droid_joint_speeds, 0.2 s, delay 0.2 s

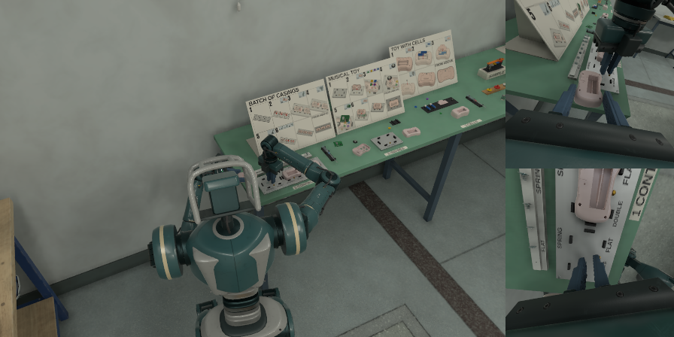R joints 74 43 -66 89 -101 103 98, 506 -242 854, -2 0 -100, -82 -57 2, 14. L joints 37 -8 -20 91 -129 81 -39, 521 -105 897, 22 -86 -47, -97 -25 0, 49. Torso joints 286. Base. Camera -866 30 2242, 72 -10 -68, -19 -98 -6

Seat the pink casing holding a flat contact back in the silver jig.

[-0.03, -0.03, 0.04, 0.00, -0.05, 0.00, 0.72, 0.87, 0.00, 0.00, 0.00, 0.00, 0.00, 0.00, 0.00, 0.61, 0.000, 0.000, 0.000, 0.00]
